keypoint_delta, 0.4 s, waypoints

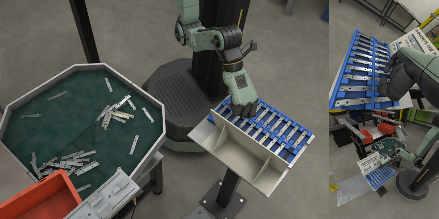R 254 882 624, 1 100 -1, 36 -1 -93, 6, tips 22 39 129, 24 75 131, 8 52 89, -13 48 80. Base. Camera 1010, -1 81 58, 100 1 0

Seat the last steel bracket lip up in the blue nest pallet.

R362504549508499502489499499t500499500i500500499m500500500r500500500 B500500500
